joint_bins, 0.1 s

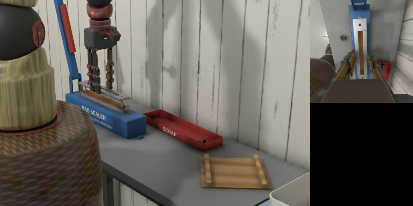R joints -42 11 36 99 0 34 -55, 404 336 123, 0 -1 -100, 99 13 0, 39. Torso joints 250. Camera -273 -989 576, 52 79 -33, 84 -55 0

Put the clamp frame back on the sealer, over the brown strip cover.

128 129 128 128 128 127 128 62 128
